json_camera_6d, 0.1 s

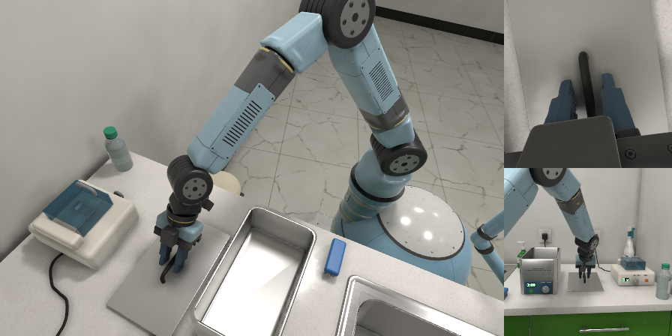R -189 222 695, -27 89 37, -90 -37 24, 30. Camera 1632, 6 -65 -76
{"arm": {"position": [-0.189, 0.222, 0.695], "rotation": [-0.347, 0.266, -0.899, -0.899, -0.366, 0.239], "gripper": 0.030}}

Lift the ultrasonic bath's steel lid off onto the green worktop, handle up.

{"arm": {"position": [-0.190, 0.225, 0.697], "rotation": [-0.348, 0.266, -0.899, -0.899, -0.367, 0.239], "gripper": 0.030}}
